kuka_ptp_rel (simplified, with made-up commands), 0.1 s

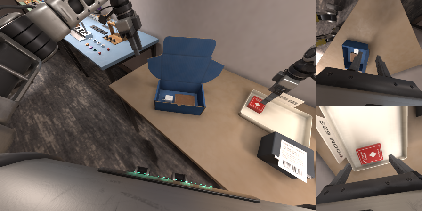R joints 71 49 -67 47 76 -87 -56, 534 -475 888, 0 0 -100, -79 61 0, 109. L joints 88 29 -71 61 91 -98 -57, 571 175 1042, 0 -24 -97, 100 0 0, 40. Torso joints 423. Base. Head 9 55. Camera 111 11 1285, 57 9 -82, 16 -99 0

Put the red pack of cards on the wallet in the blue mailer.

R: PTP_REL {A1 -1.43, A2 -0.59, A3 0.13, A4 -1.21, A5 -0.02, A6 1.63, A7 -1.16}
L: PTP_REL {A1 0.02, A2 -0.10, A3 -0.02, A4 -0.13, A5 -0.02, A6 -0.01, A7 -0.03}
